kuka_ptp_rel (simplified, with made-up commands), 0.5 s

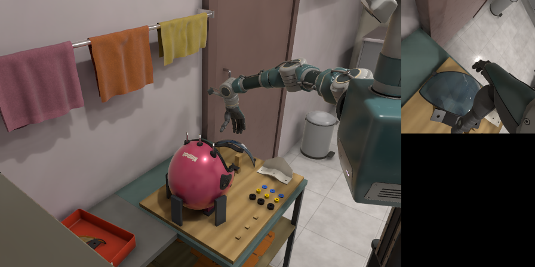R joints 57 71 -84 43 90 -69 86, 410 -657 901, 12 45 -89, -38 -81 -45, 96, tips 15 -29 114, 21 122 113, 4 123 115, -13 123 111, -29 119 90. Torso joints 822. Base. Camera 330 646 1639, 14 -86 -50, -99 -16 0

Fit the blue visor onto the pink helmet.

PTP_REL {A1 -4.51, A2 -6.54, A3 1.21, A4 -8.70, A5 2.57, A6 3.18, A7 -3.14}
